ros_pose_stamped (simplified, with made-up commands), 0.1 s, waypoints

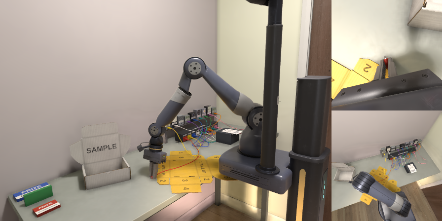R 404 352 14, -2 20 -98, 100 9 0, 10. Base. Camera -400 1043 549, 70 -69 -20, -71 -70 -4
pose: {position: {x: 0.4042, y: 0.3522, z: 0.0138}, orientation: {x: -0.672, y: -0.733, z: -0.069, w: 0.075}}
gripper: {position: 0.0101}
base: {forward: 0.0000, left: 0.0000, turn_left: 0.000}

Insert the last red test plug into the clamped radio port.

pose: {position: {x: 0.4035, y: 0.3516, z: 0.0111}, orientation: {x: -0.675, y: -0.731, z: -0.070, w: 0.073}}
gripper: {position: 0.0191}
base: {forward: -0.0001, left: 0.0000, turn_left: 0.000}
